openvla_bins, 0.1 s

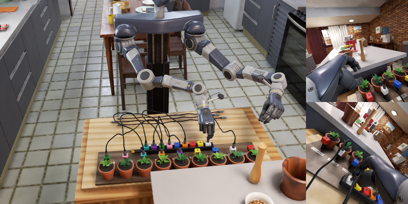R 280 168 1545, 6 93 35, 12 34 -93, 0, tips 17 41 124, 23 50 125, 6 55 127, -10 42 57, -22 41 52. L 504 79 1427, -52 85 7, -5 -11 99, 26, tips 15 -26 124, 24 -67 125, 6 -67 125, -10 -40 66, -21 -39 59. Base. Camera 1125, -2 -83 -56

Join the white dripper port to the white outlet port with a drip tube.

128 127 128 128 128 128 15 128 123 129 128 132 129 128 133 129 128 128 129 128 127 129 128 128 128 128 128 128 68 128 128 128 128 128 128 128 128 128 128 128 128 128 128 128 128 128 128
